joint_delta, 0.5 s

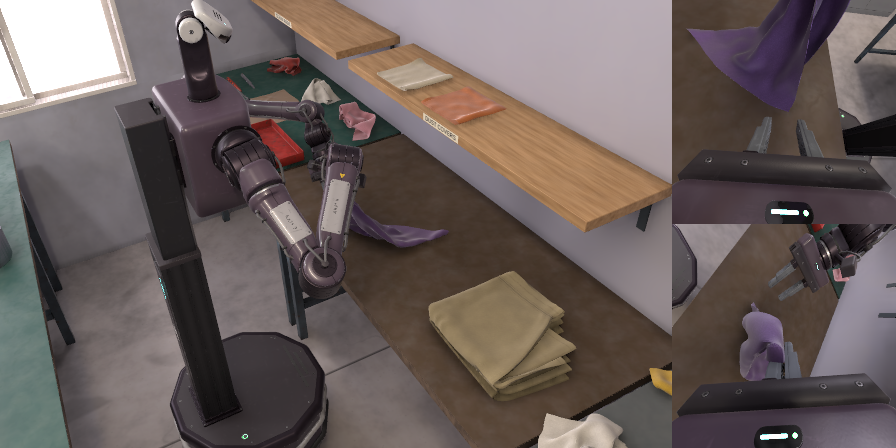R joints 10 59 -6 144 -72 -16 5, 386 -117 210, 43 55 -72, 54 49 69, 2. L joints 39 46 -54 107 -66 -1 -140, 405 40 69, -6 -66 -75, -100 5 3, 36. Torso joints 717. Base. Camera -266 -1442 1176, 33 74 -59, 89 -45 -7

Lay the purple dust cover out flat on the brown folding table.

R499500501501500500501498 L521449465447480523425500 B500500500
